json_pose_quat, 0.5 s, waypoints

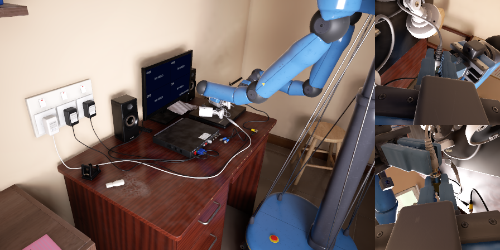R 486 -93 115, 14 88 -45, -7 -45 -89, 11. L 530 -94 119, -27 -85 -45, -10 -44 89, 13. Base. Camera -55 1230 708, 48 -74 -48, -83 -56 3
{"right": {"position": [0.486, -0.093, 0.115], "rotation": [0.521, -0.850, 0.065, -0.042], "gripper": 0.011}, "left": {"position": [0.530, -0.094, 0.119], "rotation": [0.516, 0.844, -0.114, -0.090], "gripper": 0.013}, "base": [0.000, 0.000, 0.000]}

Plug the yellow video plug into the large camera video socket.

{"right": {"position": [0.486, -0.094, 0.114], "rotation": [0.516, -0.853, 0.063, -0.038], "gripper": 0.000}, "left": {"position": [0.538, -0.055, 0.135], "rotation": [0.512, 0.848, -0.107, -0.089], "gripper": 0.048}}
